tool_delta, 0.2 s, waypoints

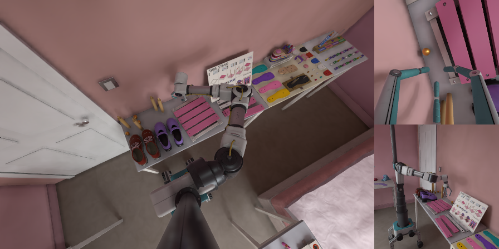R -63 1037 637, -8 98 18, -32 14 -94, 44, tips 0 -28 199, 24 14 199, -24 14 199. Base. Camera 1148, 0 93 36, 100 0 0

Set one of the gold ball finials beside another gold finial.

R519437537506493530499t500500500i500500500m500500500 B500501500
